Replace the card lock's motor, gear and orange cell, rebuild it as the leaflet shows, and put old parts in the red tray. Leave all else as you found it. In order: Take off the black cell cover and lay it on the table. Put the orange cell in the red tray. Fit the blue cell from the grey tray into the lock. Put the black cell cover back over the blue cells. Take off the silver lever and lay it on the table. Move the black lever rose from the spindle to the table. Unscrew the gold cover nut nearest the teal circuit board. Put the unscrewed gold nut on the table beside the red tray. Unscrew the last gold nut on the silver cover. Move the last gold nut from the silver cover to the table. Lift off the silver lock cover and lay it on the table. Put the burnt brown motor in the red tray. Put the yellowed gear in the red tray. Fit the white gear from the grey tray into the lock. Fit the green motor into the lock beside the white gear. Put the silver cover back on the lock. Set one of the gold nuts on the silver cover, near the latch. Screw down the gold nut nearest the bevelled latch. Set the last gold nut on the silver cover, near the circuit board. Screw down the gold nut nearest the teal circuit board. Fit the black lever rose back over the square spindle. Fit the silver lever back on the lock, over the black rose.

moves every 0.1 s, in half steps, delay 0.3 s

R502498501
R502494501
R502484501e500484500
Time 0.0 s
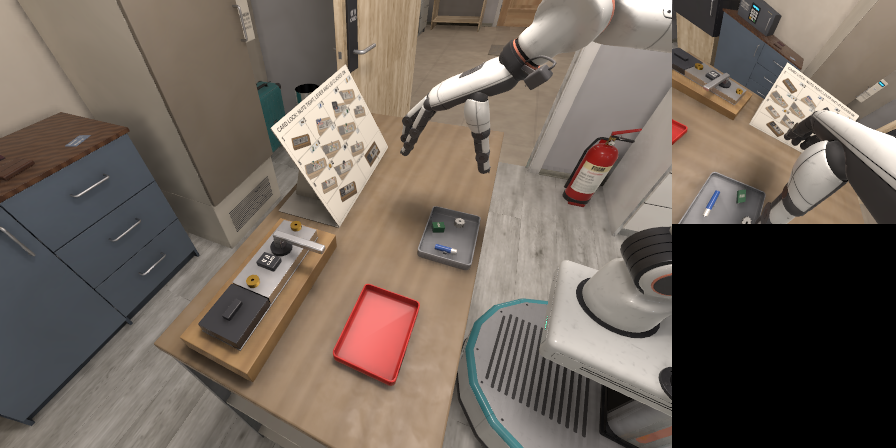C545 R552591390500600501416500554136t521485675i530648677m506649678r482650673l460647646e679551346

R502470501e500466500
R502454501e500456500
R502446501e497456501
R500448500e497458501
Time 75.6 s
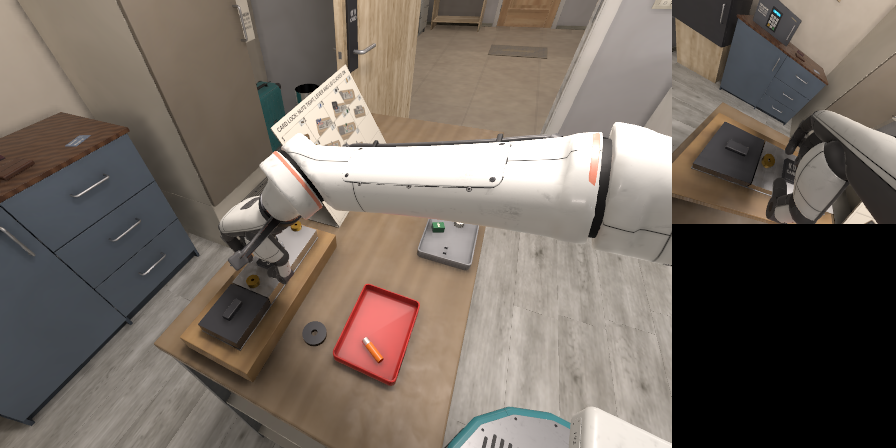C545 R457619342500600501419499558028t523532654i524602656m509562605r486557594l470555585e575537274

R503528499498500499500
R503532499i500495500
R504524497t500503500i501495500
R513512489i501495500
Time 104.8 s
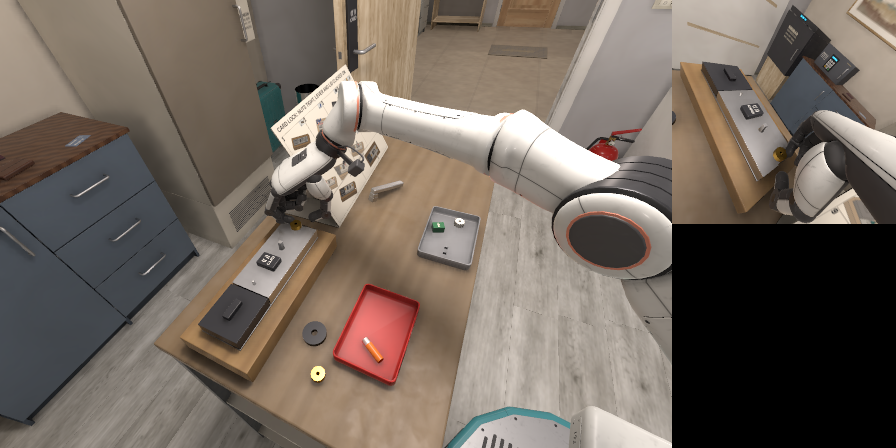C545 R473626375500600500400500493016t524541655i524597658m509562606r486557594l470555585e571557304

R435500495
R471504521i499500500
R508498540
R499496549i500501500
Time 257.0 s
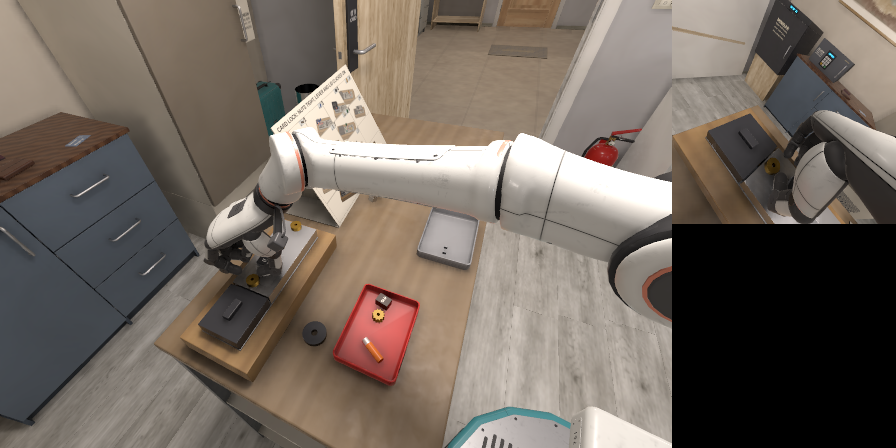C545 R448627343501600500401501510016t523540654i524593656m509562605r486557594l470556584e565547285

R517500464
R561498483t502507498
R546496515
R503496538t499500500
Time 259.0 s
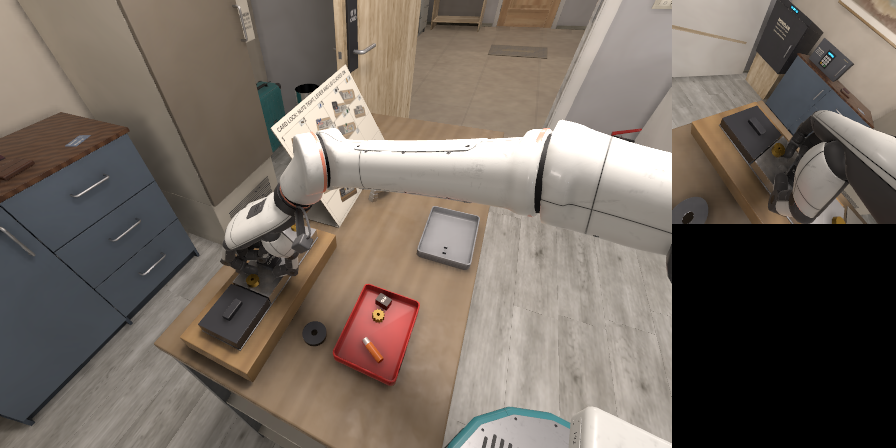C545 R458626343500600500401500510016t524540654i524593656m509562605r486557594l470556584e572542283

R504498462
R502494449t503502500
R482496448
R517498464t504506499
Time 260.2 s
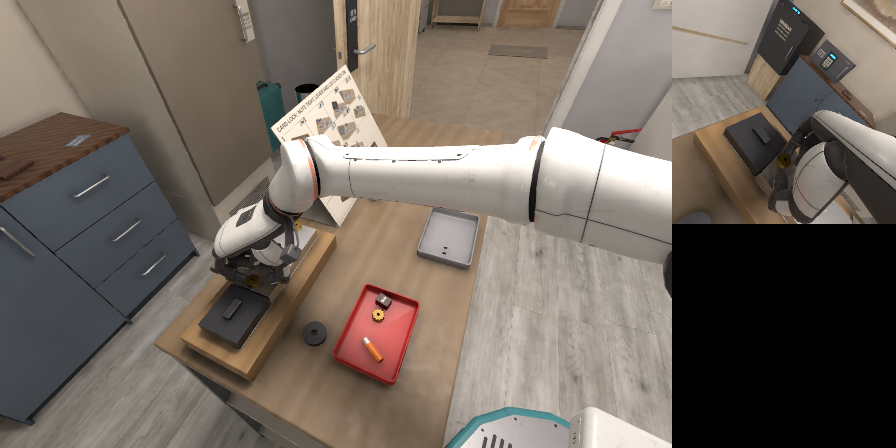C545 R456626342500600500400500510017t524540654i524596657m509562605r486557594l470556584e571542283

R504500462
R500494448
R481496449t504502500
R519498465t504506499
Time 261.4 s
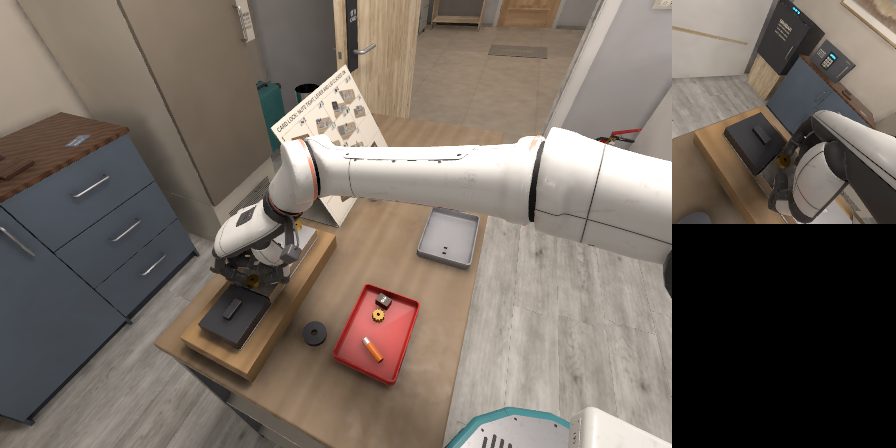C545 R456626342500600500400500510016t524541655i524596657m509562605r486557594l470556584e571542283

R503500461
R500494448
R481496449t504502499
R517498464t504505498
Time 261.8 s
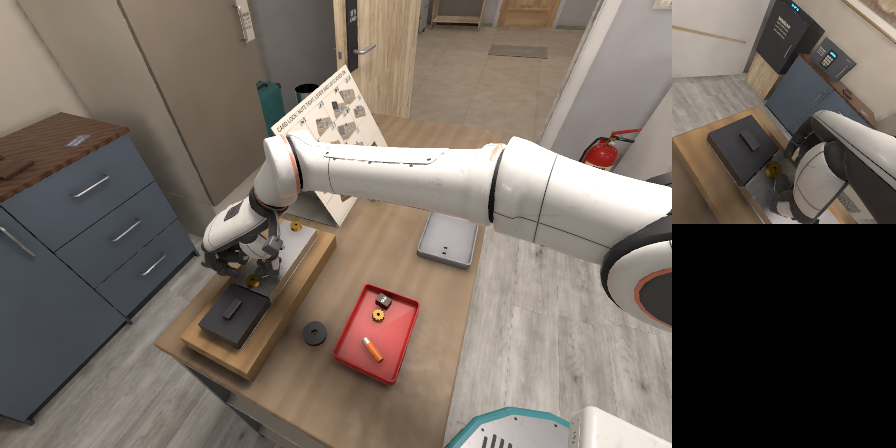C545 R450626341500600500400500510017t521539655i524593657m509562605r486557594l470556584e567545284

R562498485t502507498
R548496516t500502499
R505498539
R504502552t499499500
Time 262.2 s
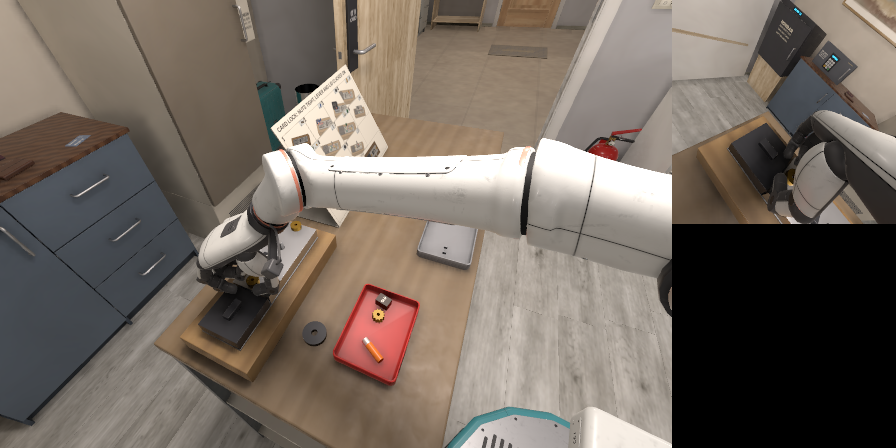C545 R455626334499600501401499510015t525541654i524593657m509562605r486557594l470556584e572540279

R520500551
R485496533
R439498513
R457502484
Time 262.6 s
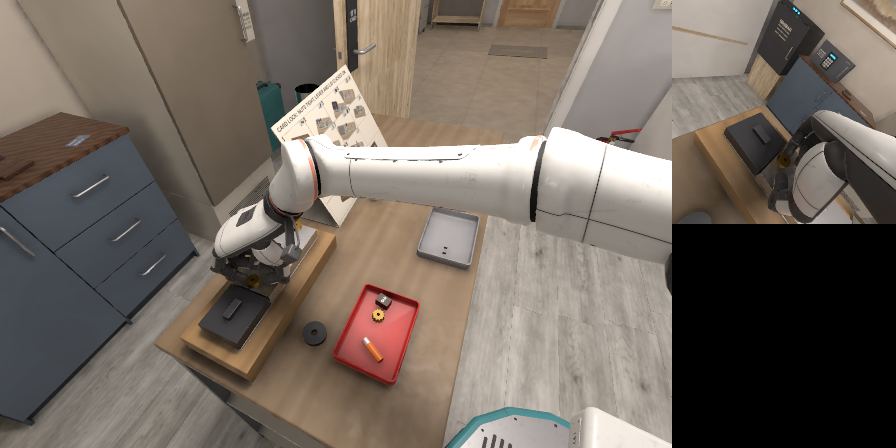C545 R456626342500600501400500510017t524541654i524596657m509562605r486557594l470556584e571542283

R503500461
R500494448
R480496449t504502500
R497500462t505505500
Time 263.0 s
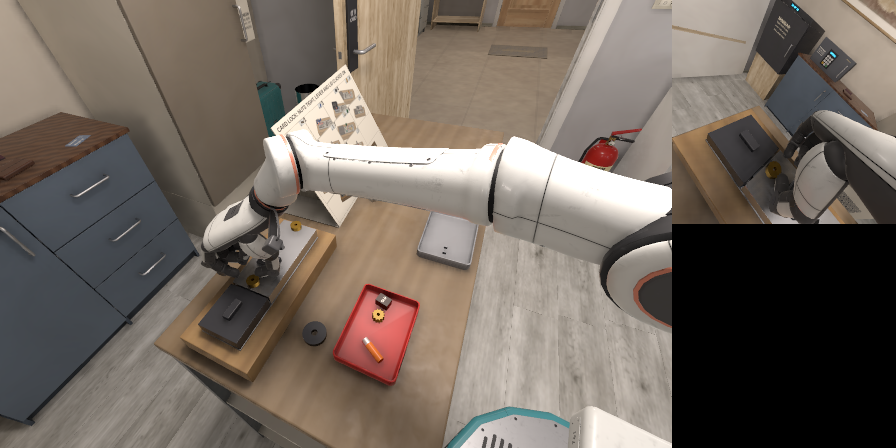C545 R449626341500600500401500510017t521539655i524593657m509562605r486557594l470556584e567545284

R529498488t503508499
R536496539t501503500
R517496575t499500500
R484502560
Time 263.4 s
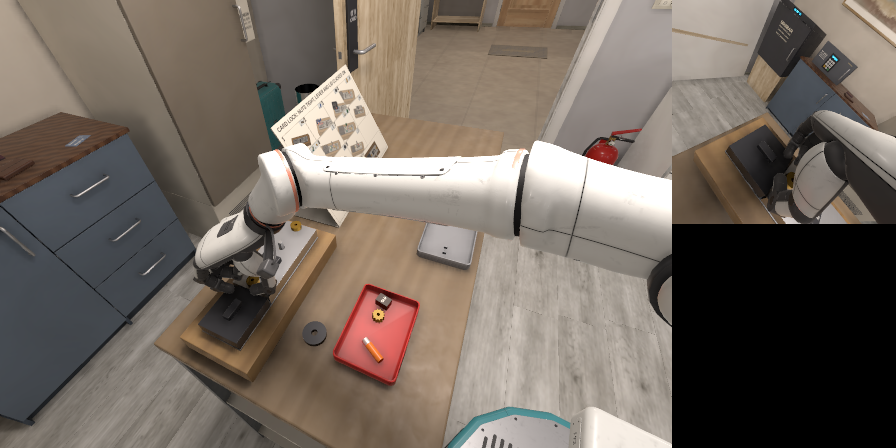C545 R450626334500600501401500510015t526541655i524593657m509562605r486557594l470556584e569542280

R467500516
R488498480
R513498457t499501499
R501496446t502501499
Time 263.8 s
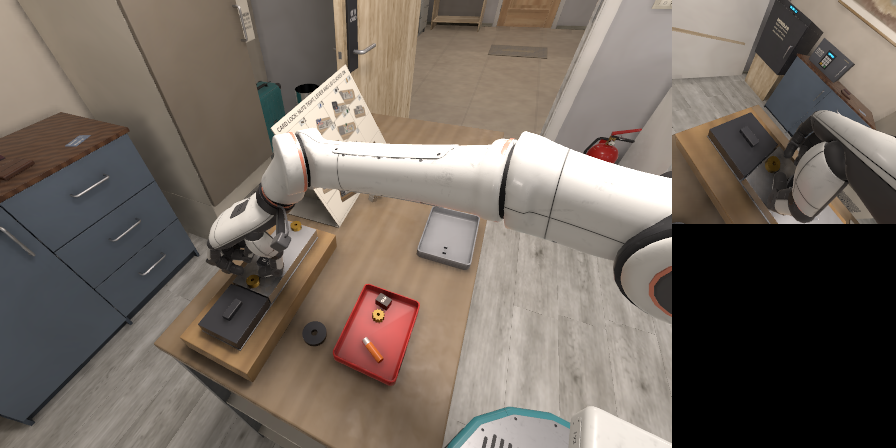C545 R448626344500600500401500510017t524539655i524593657m509562605r486557594l470556584e565548286

R478496448t503502499
R496500464
R528500485t502507498
R533496515
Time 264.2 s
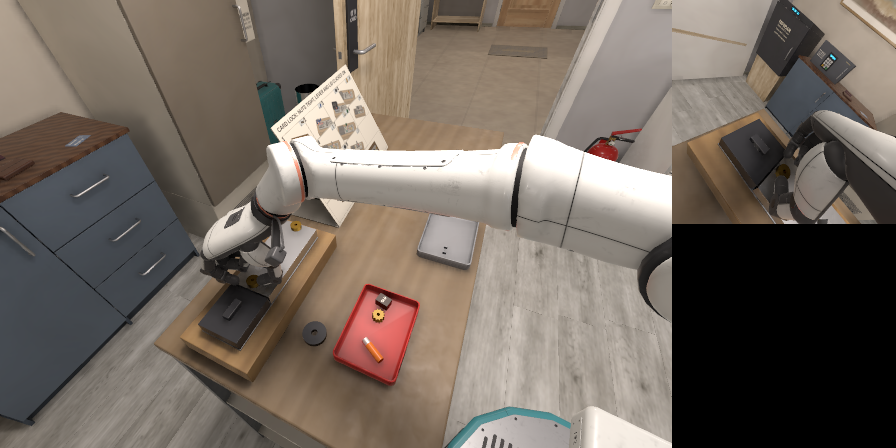C545 R448626336499600500401499510021t523535656i524593657m509562605r486557594l470556584e567544281

R517496536t500501500
R506500528t499499501
hold
R503496499
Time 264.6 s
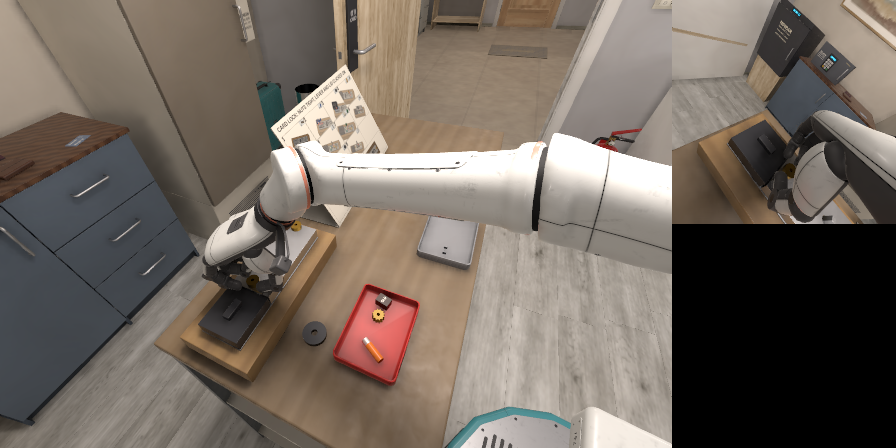C545 R452626337499600501401499510014t525542654i524593657m509562605r486557594l470556584e569542281

hold
hold
hold
Rt500505500i501495500
hold
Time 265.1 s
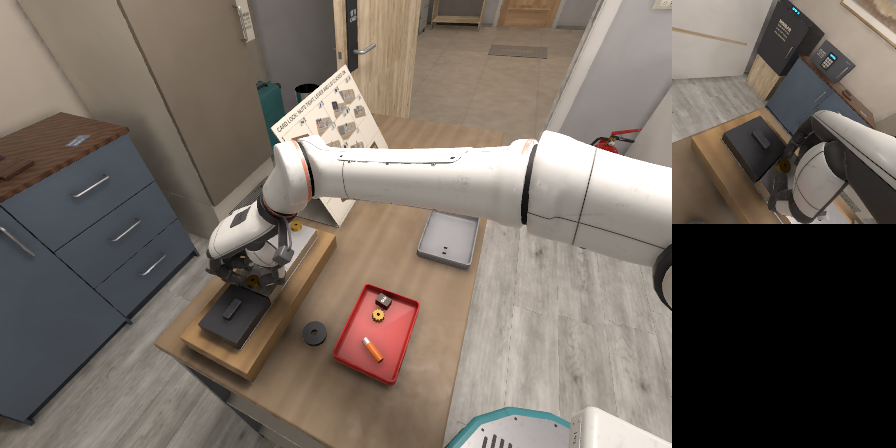C545 R452626339500600500401500510016t524540655i524593657m509562605r486557594l470556584e569543282

Ri501495500
Rt500502500i500495500
Rt500497500i500498500
Rt501504497i501494497m500500499r500500498l500500499
Rt501511494i502488493m500500496r500500496l500500496
Rt502517492i503483490m500500495r500500496l501500496
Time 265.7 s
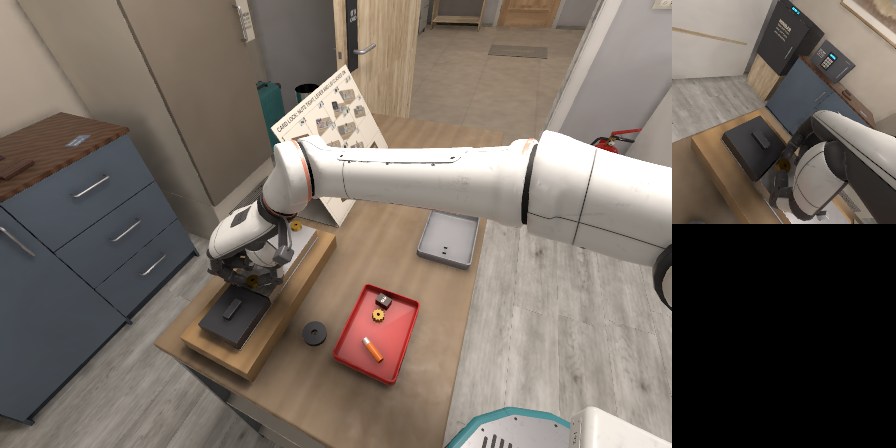C545 R452626339500600501401500510010t524544655i525587657m509562605r486557594l470556584e569543282

R503498499500508500500t502515494i503484492m500500495r500500496l501501496
R503496499500524500500t502516494i504482491m500500495r500500496l501501496
R505498498500534500500m500500496r500500496
R504498497500536500500i503482491m500500496r500501496l500501497
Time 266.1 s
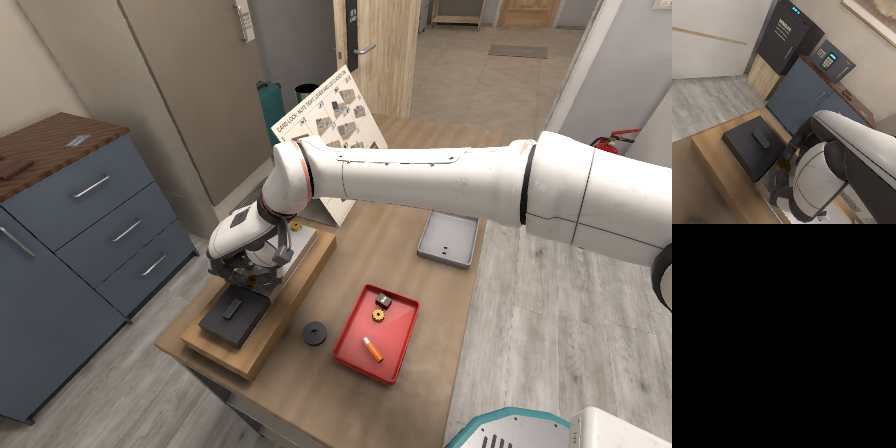C545 R452626339500600500401500513006t525546653i525586656m509562600r486557590l470556580e569543281

R504498497500536500500m500500496r500501496l500501497
R504498497503536499500
R504498497503536499500m500500496r500501496l500501497
R504500497500536500500
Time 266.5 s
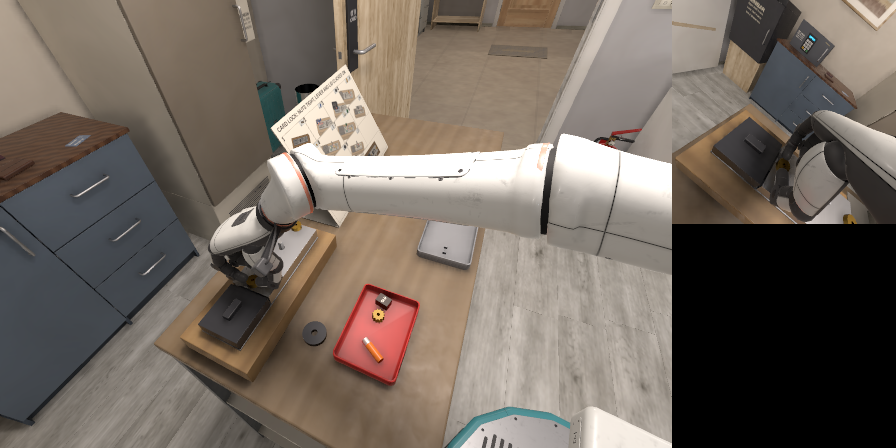C545 R452626339500600499408500538006t525547654i526586657m509562594r486558585l470558576e571540277

R504500497500536500500m500501497r499501497l500501498
R502498496501538498500m500502498r499502498l500501499
R502498496503536499500
R502498496503536499500
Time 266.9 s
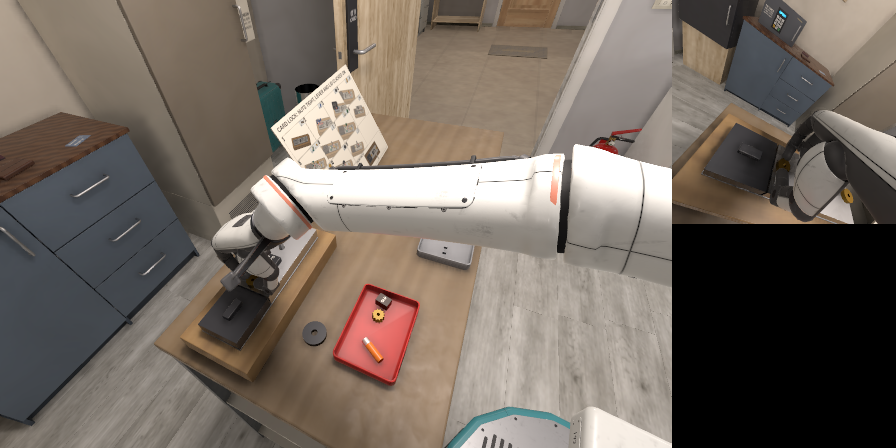C545 R452626339499600499421500562006t525547654i526586657m509562590r486558581l469559573e571539274

R502498496501538498500
R502498496501538498500
R504498497501534498500
R504498497501530498500
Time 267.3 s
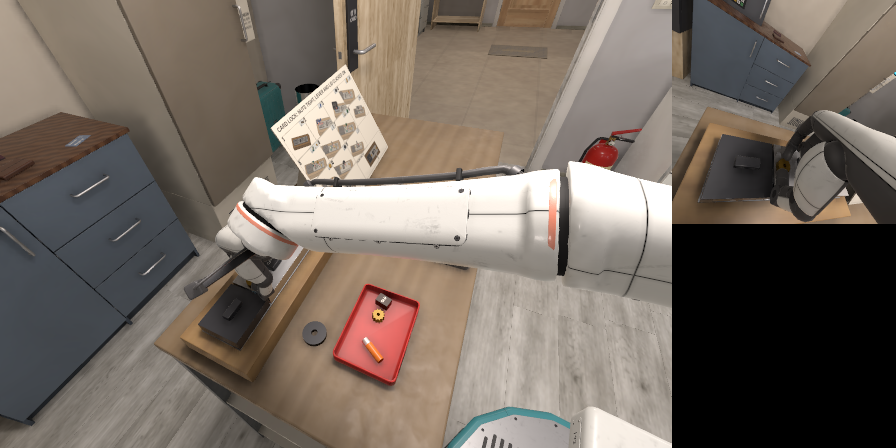C545 R452626338499600500442500581007t524547654i526586657m509564589r486560580l469560572e568540272

R504498497500526500500
R502498496500520500500
R502498496501512498500
hold
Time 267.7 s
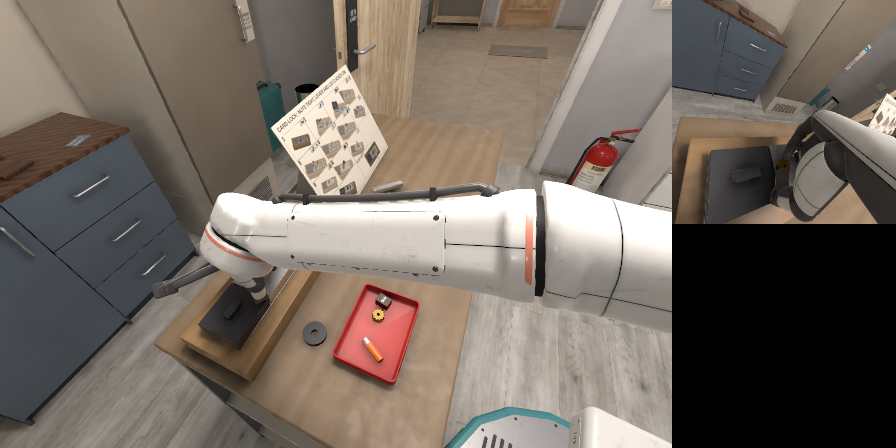C545 R452626338499600500462499592007t524547654i526586657m509564589r486560580l469560572e565542271

hold
R504498497500512500500
R504498497500524500500
R504498497500528500500
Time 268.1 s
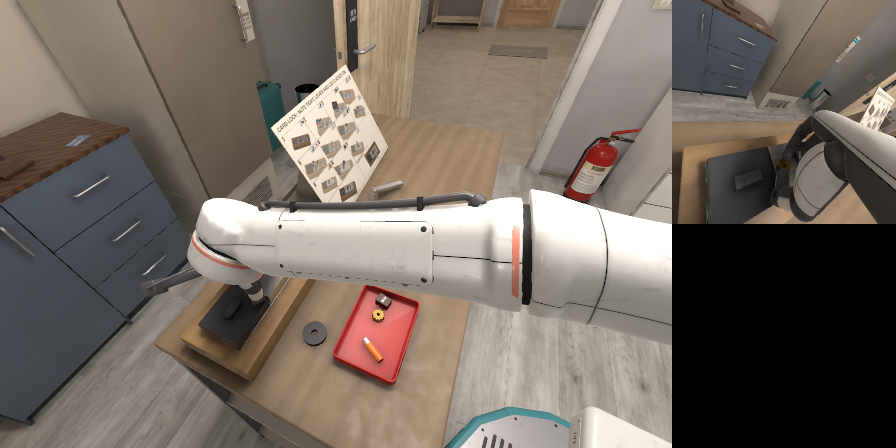C545 R452626338500600501467499594007t523547654i526586657m509564589r486560580l469560572e563543270

R502498496500528500500
R504498497500528500500
R504498497498524499500
R503498499500498500500
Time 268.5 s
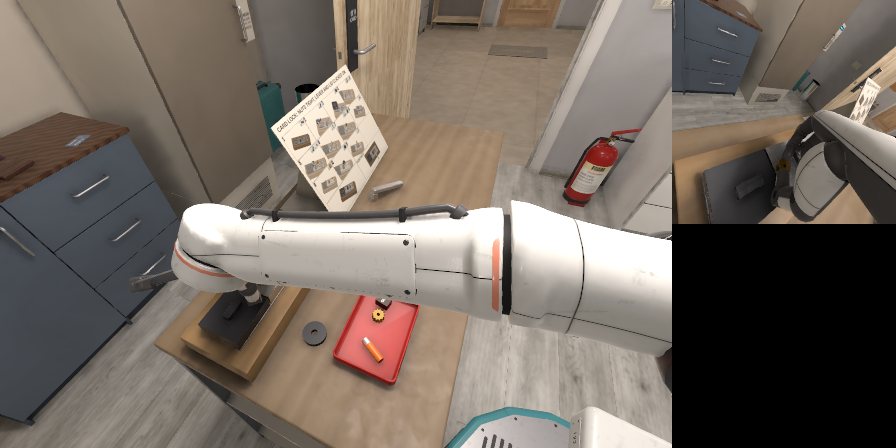C545 R452626338499600501484499599007t522547654i526586657m509564589r486560580l469560572e559546270

Rt507515493i502481489r500502499
hold
hold
hold
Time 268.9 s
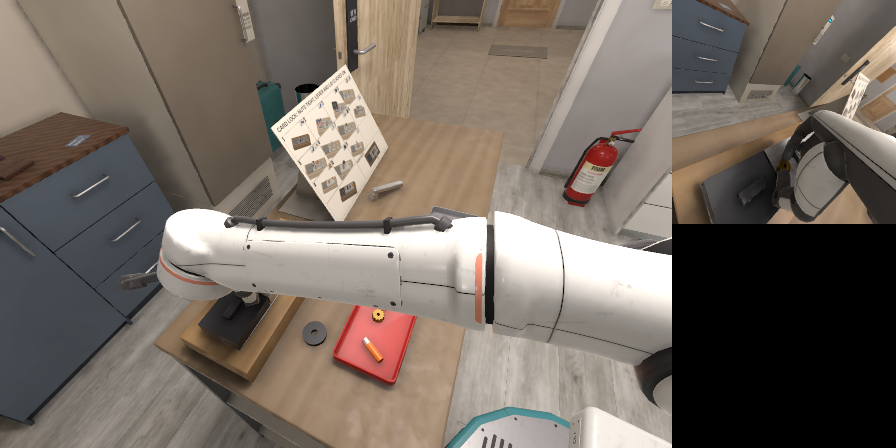C545 R452625338499600502487498599007t522547654i526586658m509564589r486560579l469560572e559546270

R504498500t505513494i503484491
R504496500t502506498i501493497
Rt500499500i500501500
hold
Rt500498500i500502500
R502498501t500497500i500502500
Rt500495500i499505500m500500501r500500501l500500501
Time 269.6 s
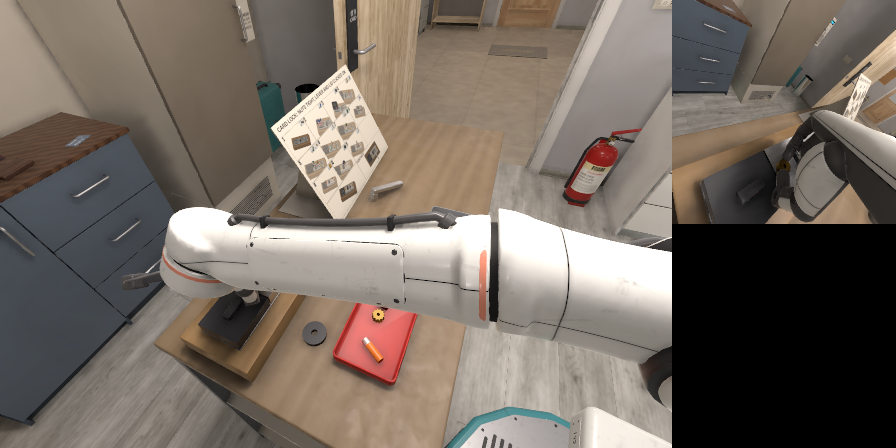C545 R452625338499600502488498599008t522546654i525587658m509564589r486561579l469560572e559546270

R502494501t500490501i498511499m500499507r500499502l500500504
R503482499t501489500i498515498m500497510r500497509l500498505
R505470498t501492501i499509499m500498511r500498505l501497508
R523468487t501496500i500502500m500500508r500498509l501498505
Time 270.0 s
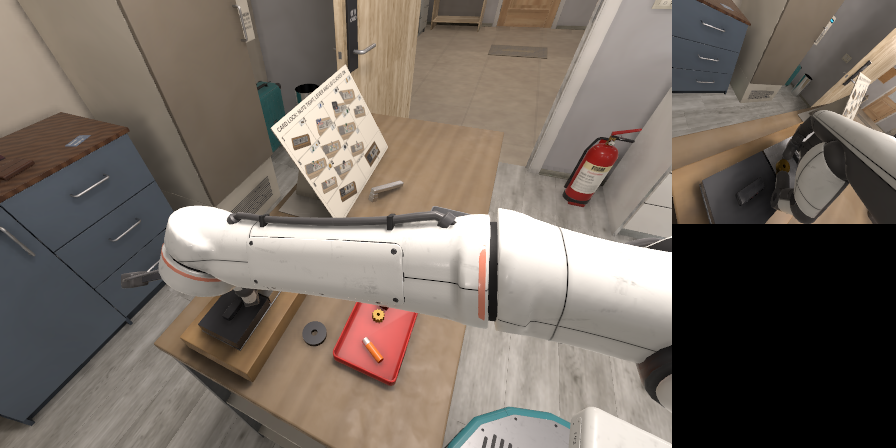C545 R452625338499600501488498599017t522540654i524594658m509563591r486561580l468560573e558546270

R544476476498502499500m500501506r500499507l501500504
R563494466r500499506l501500502
R574516458498504499500l500500502
R577532457r500500501l500499502
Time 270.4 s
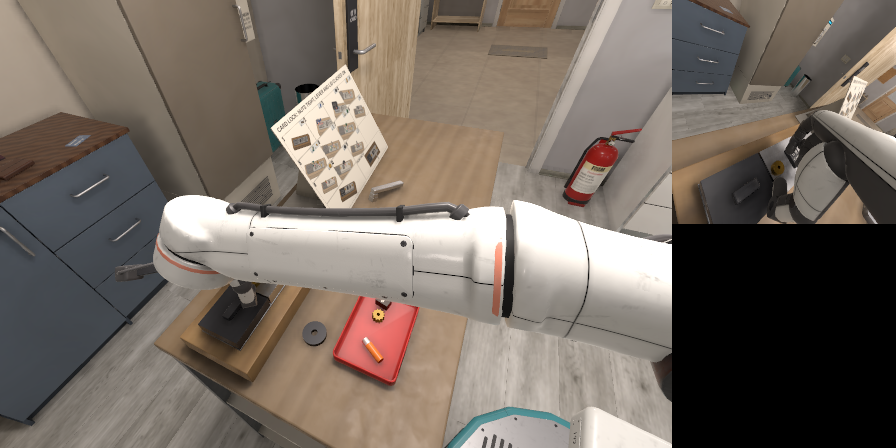C545 R455620336499600501489499599028t523532655i523602657m509562603r486558589l469557581e563542268

R572536461498504499500
R566540465l501499501
R556542466499502497500l501499501
R546542472499502497500
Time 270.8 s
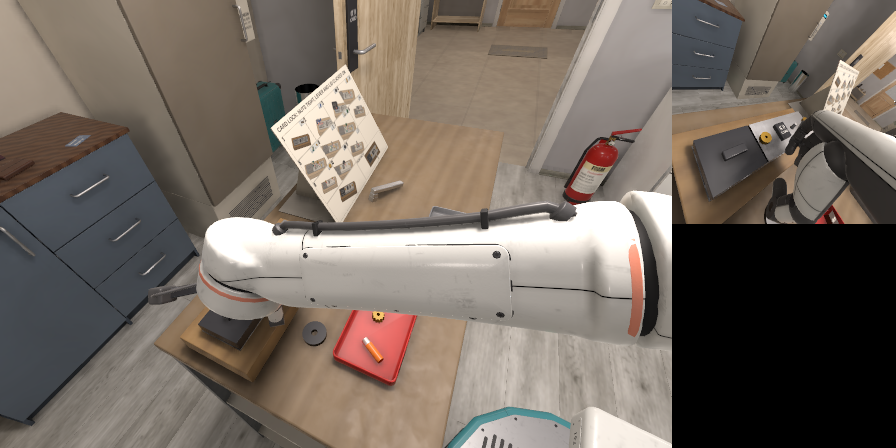C545 R470624327499600501491499600028t523532655i523601657m509562605r486557593l469556583e576533262

R537538481
R526534489498502499500
R514528494498502499500
R506518497
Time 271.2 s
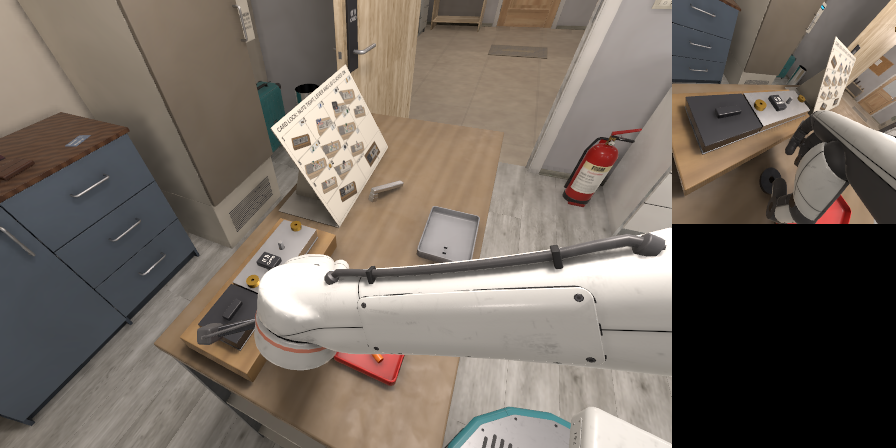C545 R482635320499600501492499600028t523532655i523601657m509562605r486557593l470555584e582530260

hold
hold
hold
R495512502
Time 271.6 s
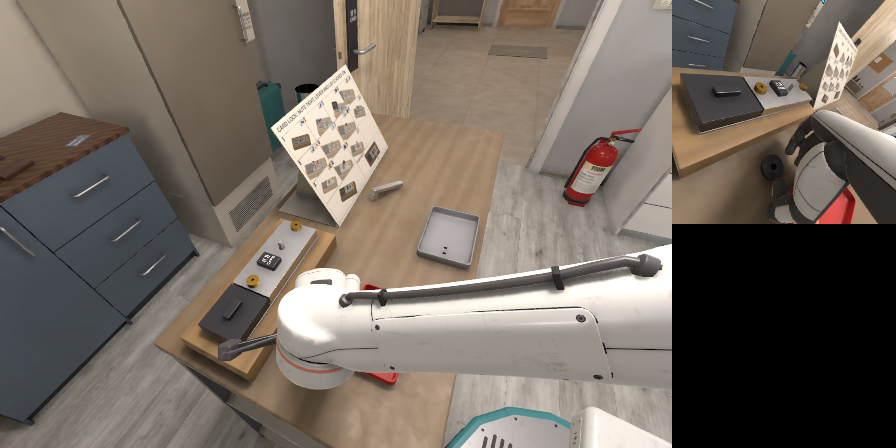C545 R484639319499600500493500600028t523532655i523601657m509562605r486557593l470555584e582530260

R486526504
R489530503
R497522501500500500500
R503510499
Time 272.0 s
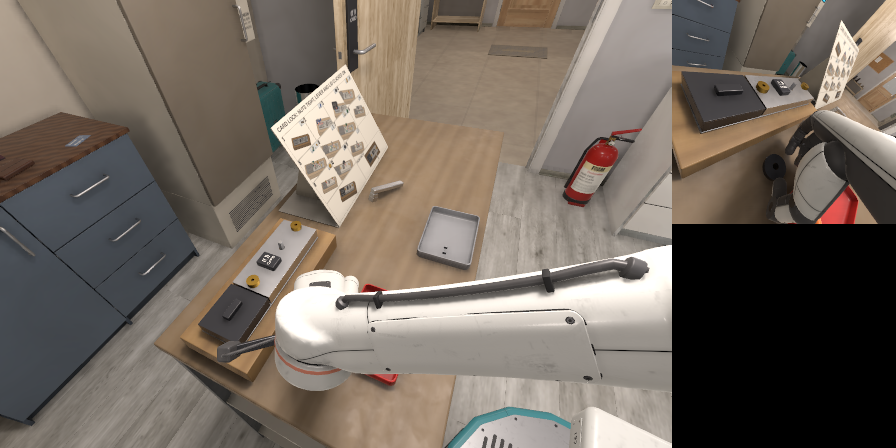C545 R482642319500600500493500600028t523532655i523601657m509562605r486557593l470555584e579532261

hold
R502498501
hold
hold
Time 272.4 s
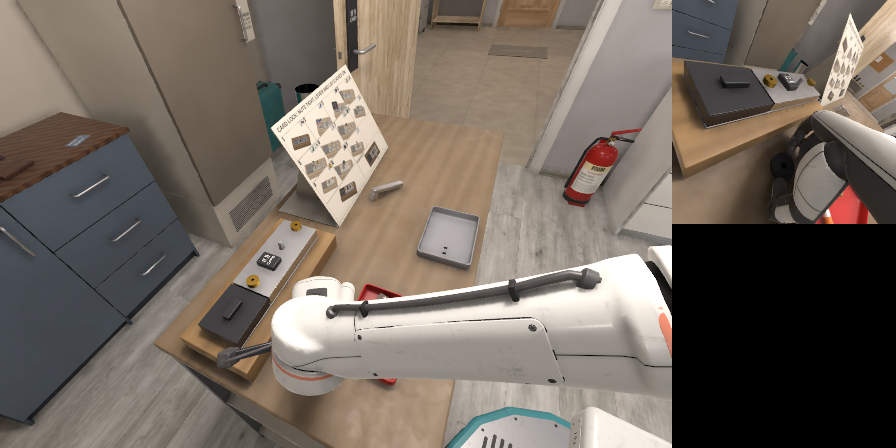C545 R482645320500600500493500600028t523532655i523601657m509562605r486557593l470555584e577533261

hold
hold
hold
R504498502
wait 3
Rt501508500i500496500
hold
Ri501495500
Rt499499499i500498499
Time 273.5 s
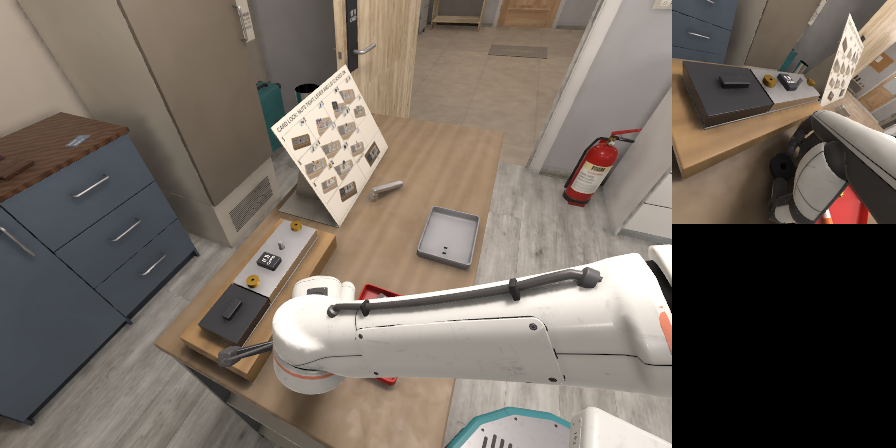C545 R482645320500600500493500600028t523532655i523601657m509562605r486557593l470555584e577533261

Rt500501498i501496498m500500499r500500498l500500499
Rt500504498i501494498m500499495r500500496l501501496
R503496499t501506498i501495498r500500496
R503494499t501506499i501495499m500500495r500500496l501501496
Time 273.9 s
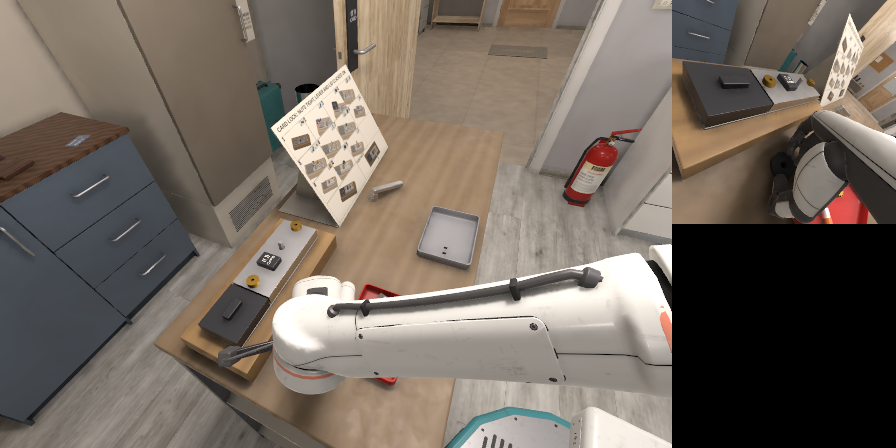C545 R482645320500600500493500600023t524536655i524598657m509562605r486557593l470555584e577533261

R502486501500498500500i501495499m500500495r500500496l501501497
R501474503500494500500r500500496l501501497
R497458510500490500500t500506498i500495498m500500496r500501496l500501497
R493446521500484500500m500500496r499501496l500501497
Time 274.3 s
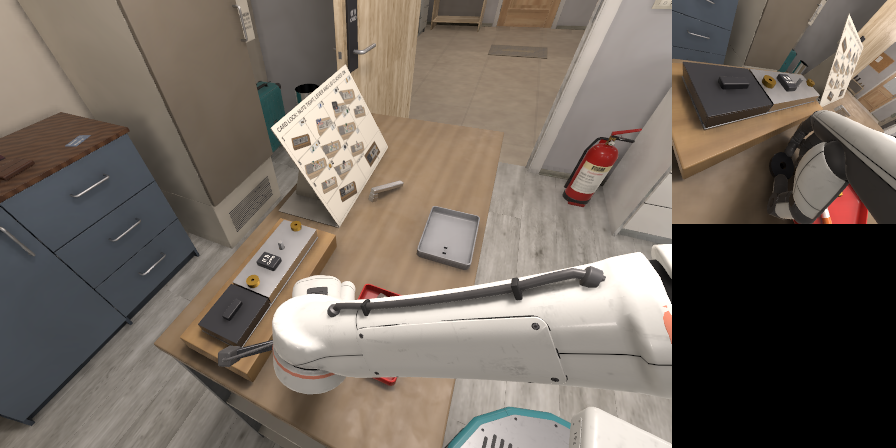C545 R482644320500600500493500600021t524537654i524596656m509562598r486557588l470557579e578532261

R489436537500476500500
R483432554500472500500t501507498m500501496r499501496l500501497
R475432568499470502500
R471438575499468502500
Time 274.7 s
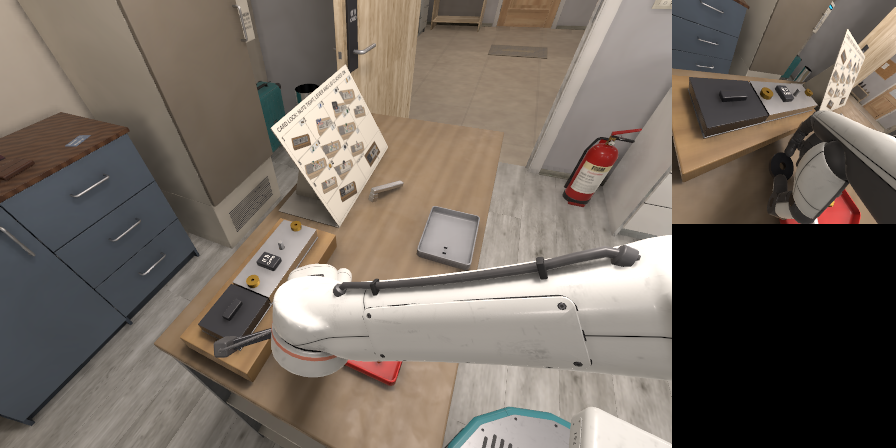C545 R480633324500600500480500598021t524537655i524596656m509561593r486558583l470558575e582530261

R472444578499468502500m500502498r500502499l500501499
R470450582499468502500
R470460582501470503500
R472468578501472503500
